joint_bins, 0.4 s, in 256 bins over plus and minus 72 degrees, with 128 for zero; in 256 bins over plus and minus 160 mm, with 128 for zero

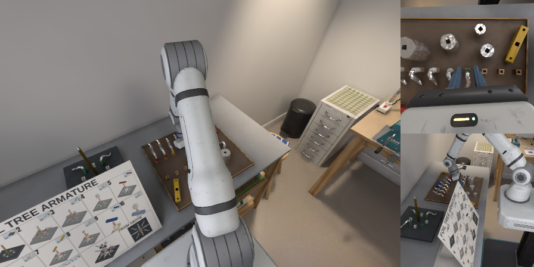R joints 19 46 108 -12 51 -14, 447 -174 55, -43 -2 -90, -8 100 1, 28. Torso joints 529. Base. Camera -10 104 781, 57 -39 -72, -57 -82 0

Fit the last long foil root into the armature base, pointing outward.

128 130 128 128 126 129 65 128 128 128 128
